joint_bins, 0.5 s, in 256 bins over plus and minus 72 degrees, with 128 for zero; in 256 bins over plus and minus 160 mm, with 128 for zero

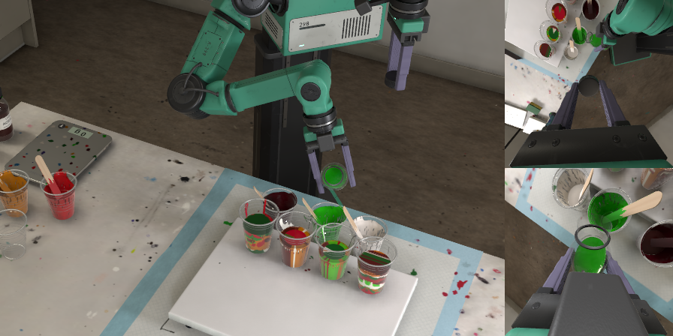R joints 21 41 -41 135 39 -96 79, 422 -111 101, 31 18 -94, -28 -92 -26, 56. L joints 134 -8 -110 49 139 -101 135, 479 -40 396, 0 0 -100, -99 16 0, 39. Torso joints 704. Camera 1638 -747 1264, -72 26 -64, 33 94 2

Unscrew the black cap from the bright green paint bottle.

128 128 128 127 128 128 128 146 128 128 128 128 128 128 128 94 128
